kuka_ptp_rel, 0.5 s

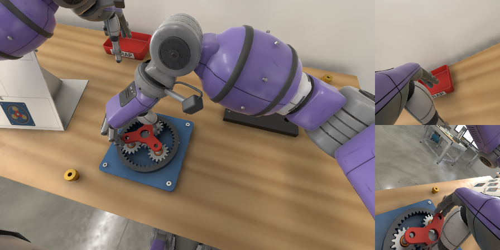R joints 93 5 -75 105 85 -74 -29, 302 172 75, 0 2 -100, -53 85 1, 66, tips 14 6 125, 23 86 126, 6 88 125, -10 44 55. L joints 80 64 -44 113 48 -84 54, 540 314 113, 0 0 -100, -97 -26 0, 94, tips 15 8 124, 24 -101 126, 6 -102 125, -10 -41 66. Torso joints 398. Base. Head 15 60. Camera 162 18 420, 49 13 -86, 26 -96 0

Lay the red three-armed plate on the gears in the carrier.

R: PTP_REL {A1 -1.22, A2 0.20, A3 -0.95, A4 -0.74, A5 -0.76, A6 0.70, A7 -1.20}
R: GRIP(50.9)
L: GRIP(94.6)
